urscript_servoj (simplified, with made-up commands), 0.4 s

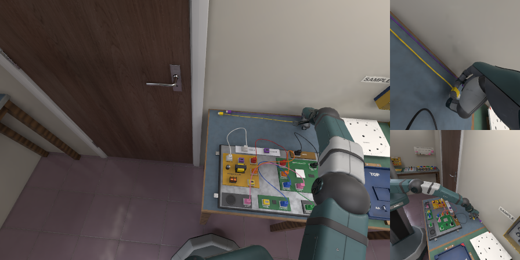R joints -50 78 39 25 -17, 570 605 -5, 16 -8 -98, 45 89 1, 2, tips 19 35 107, 19 59 108, 6 43 65. Torso joints 640. Base. Head 77 58. Camera -45 241 742, 11 51 -85, 98 -22 0
servoj([-0.8647, 1.3546, 0.6750, 0.4385, -0.2949])
rq_move(251)
set_thumb([0.019, 0.035, 0.107])
set_index([0.019, 0.059, 0.108])
set_middle([0.006, 0.043, 0.065])
set_torso([0.640])
set_base([0.000, 0.000, 0.0000])
set_head([1.3499, 1.0187])

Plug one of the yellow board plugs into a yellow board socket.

servoj([-0.7994, 1.1278, 0.9834, 0.3347, -0.1468])
rq_move(255)
set_thumb([0.018, 0.045, 0.101])
set_index([0.020, 0.048, 0.102])
set_middle([0.006, 0.044, 0.061])
set_base([0.000, 0.000, 0.0003])
set_head([1.3475, 1.0188])
